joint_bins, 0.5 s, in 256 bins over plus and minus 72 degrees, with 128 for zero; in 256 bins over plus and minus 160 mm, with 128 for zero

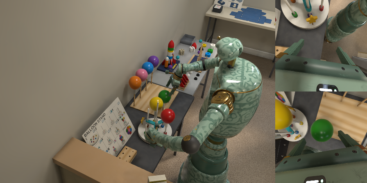R joints 39 43 -50 128 80 -114 78, 410 -166 228, 35 14 -93, 38 -93 0, 110. L joints 65 70 -94 101 124 -64 -67, 363 304 143, -9 -48 -87, -98 18 0, 110. Torso joints 411. Base. Camera 161 1460 1497, 23 -75 -62, -95 -32 4

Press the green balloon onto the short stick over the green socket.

128 129 128 128 128 129 128 255 128 128 128 128 128 128 128 255 128 128 128 128
